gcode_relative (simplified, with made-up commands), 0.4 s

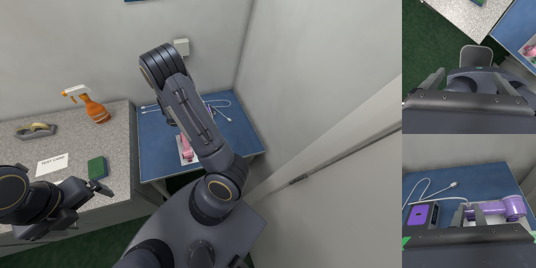R 316 -418 70, -38 -68 -62, -86 50 -2, 22. L 252 125 309, 0 0 -100, 2 -100 0, 110. Base. Head -45 58. Camera 21 -49 737, 38 -38 -85, -71 -71 0

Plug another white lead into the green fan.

T1 G91 G1 X23.6 Y16.3 Z61.6 A5.8 B-3.0 C-0.1 S0.0
T2 G91 G1 X-0.1 Y0.2 Z0.0
